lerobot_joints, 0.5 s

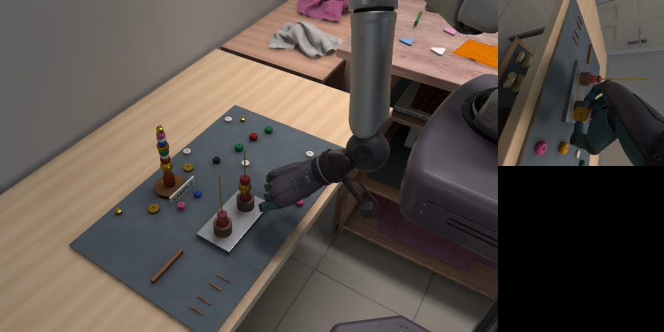R joints 29 87 13 121 -36 -61 -87, 407 31 819, 59 -22 -78, 35 94 0, 12, tips 17 28 106, 17 65 108, 6 45 63, -10 42 56, -22 42 51. Torso joints 859. Base. Camera 60 566 1512, 45 -58 -68, -79 -61 -1
{"j1.pos": 29.2, "j2.pos": 86.8, "j3.pos": 12.5, "j4.pos": 120.6, "j5.pos": -36.0, "j6.pos": -61.3, "j7.pos": -87.2, "grip.pos": 13, "thumb_x.pos": 16.9, "thumb_y.pos": 27.7, "thumb_z.pos": 106.5, "index_x.pos": 17.5, "index_y.pos": 64.9, "index_z.pos": 107.8, "middle_x.pos": 6.5, "middle_y.pos": 44.7, "middle_z.pos": 62.7, "ring_x.pos": -10.4, "ring_y.pos": 42.1, "ring_z.pos": 56.1, "little_x.pos": -21.8, "little_y.pos": 42.2, "little_z.pos": 51.2, "t1.pos": 858.8, "forward.pos": 0.0, "left.pos": 0.0, "turn_left.pos": 0.0}

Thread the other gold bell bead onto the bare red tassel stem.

{"j1.pos": 21.7, "j2.pos": 100.5, "j3.pos": 9.5, "j4.pos": 115.5, "j5.pos": -44.2, "j6.pos": -84.2, "j7.pos": -106.2, "grip.pos": 0, "thumb_x.pos": 17.2, "thumb_y.pos": 32.6, "thumb_z.pos": 104.6, "index_x.pos": 18.4, "index_y.pos": 57.1, "index_z.pos": 104.8, "middle_x.pos": 6.5, "middle_y.pos": 44.7, "middle_z.pos": 62.6, "ring_x.pos": -10.1, "ring_y.pos": 42.0, "ring_z.pos": 56.2, "little_x.pos": -21.3, "little_y.pos": 41.3, "little_z.pos": 51.9, "t1.pos": 858.7, "forward.pos": 0.0, "left.pos": 0.2, "turn_left.pos": 0.0}
